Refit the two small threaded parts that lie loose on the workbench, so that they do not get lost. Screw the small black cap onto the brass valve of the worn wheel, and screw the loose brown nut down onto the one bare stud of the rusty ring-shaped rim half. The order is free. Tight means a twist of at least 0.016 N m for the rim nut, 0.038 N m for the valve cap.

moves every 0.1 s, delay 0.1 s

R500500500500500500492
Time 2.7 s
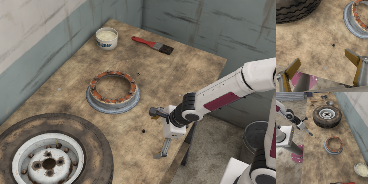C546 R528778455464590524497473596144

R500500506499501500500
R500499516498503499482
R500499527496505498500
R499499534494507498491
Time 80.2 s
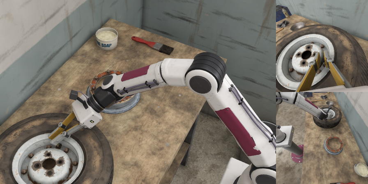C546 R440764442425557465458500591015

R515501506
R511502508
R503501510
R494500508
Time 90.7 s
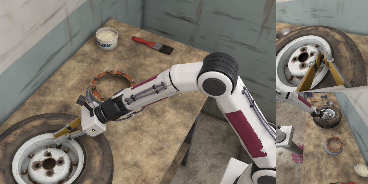C546 R443764443419557490488500599015

R505481501500501500515
R514469502
R523462503500500500535
R533458503500500500500
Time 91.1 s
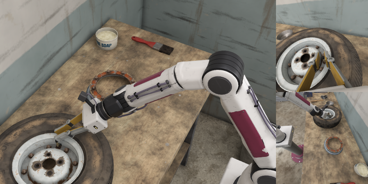C546 R446757444418557490488500599039

R538457504500500500522
R536463503
R529471502
R518483501
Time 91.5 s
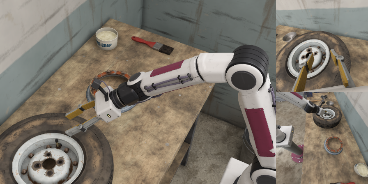C546 R458743445418557490488500599060

R509491500
hold
hold
hold
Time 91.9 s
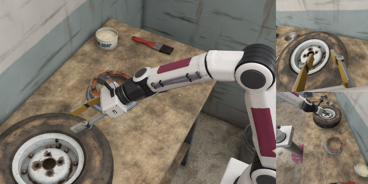C546 R460742445418557490488500599060

hold
hold
hold
hold
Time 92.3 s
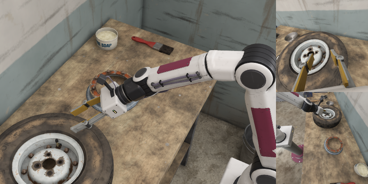C546 R460742445418557490488500599060

hold
hold
hold
hold
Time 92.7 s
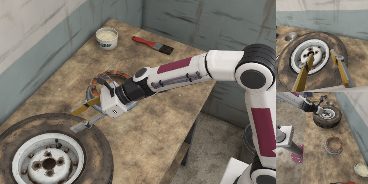C546 R460742445418557490488500599060

done
